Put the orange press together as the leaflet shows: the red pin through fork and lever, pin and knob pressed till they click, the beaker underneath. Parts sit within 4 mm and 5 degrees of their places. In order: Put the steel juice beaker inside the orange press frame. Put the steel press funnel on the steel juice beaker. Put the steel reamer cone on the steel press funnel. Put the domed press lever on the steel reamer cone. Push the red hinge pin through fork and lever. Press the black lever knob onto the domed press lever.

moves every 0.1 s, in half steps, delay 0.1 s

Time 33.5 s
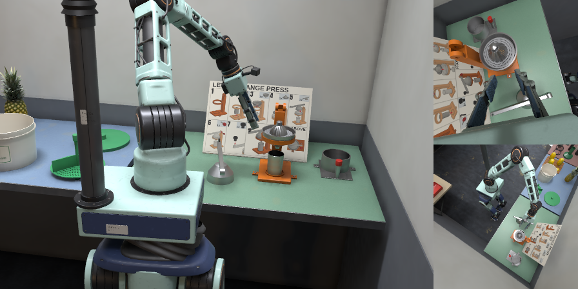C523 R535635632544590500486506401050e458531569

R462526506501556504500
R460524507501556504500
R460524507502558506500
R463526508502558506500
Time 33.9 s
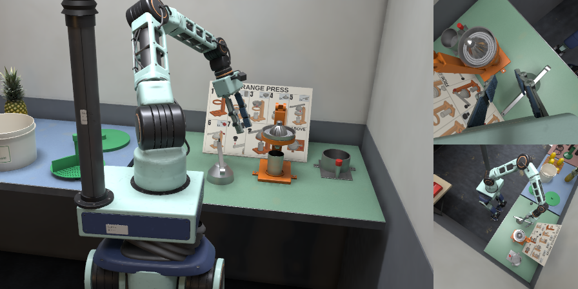C523 R527641633537591482445506417050e454542579

R462526506502558506500
R460526507502556506500
R460524507504556505500
R460524507504558505500
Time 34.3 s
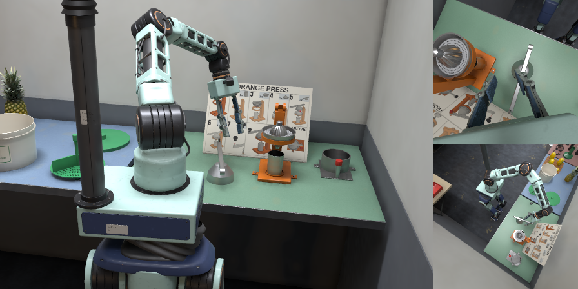C523 R518646635522593470414504449050e456552586

R460524507503558508500
R462526509503556508500
R470520507502546506500
R485510504500522503500
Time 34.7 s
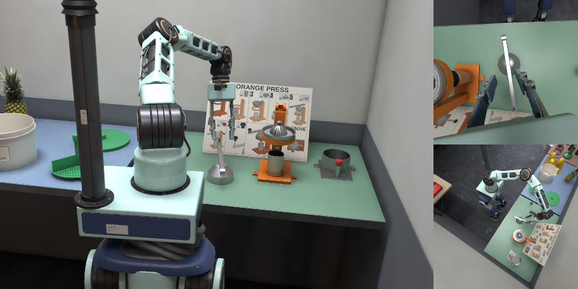C523 R510651636506594466401501486050e460559590

R497502500501506502500
hold
hold
R501530494500498500500
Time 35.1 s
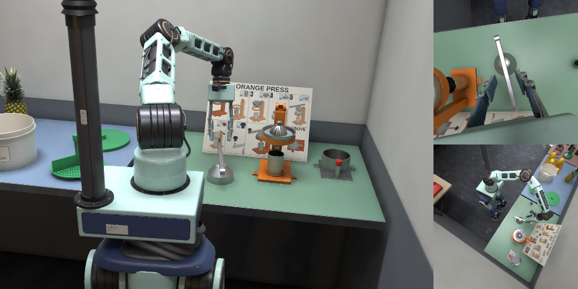C523 R508652637501594466400500496050e461560591

R502560489
R502564486
R502554489e492524509
R503548490
